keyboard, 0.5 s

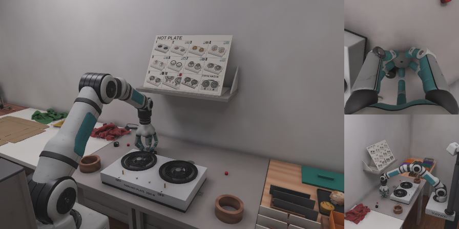R -144 586 1116, -1 100 0, 84 0 55, 38, tips 0 -25 147, 24 -8 147, 16 22 146, -17 23 147, -25 -8 146. Base. Camera 609, 0 33 94, 100 1 0

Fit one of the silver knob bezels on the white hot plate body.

> f9 x15
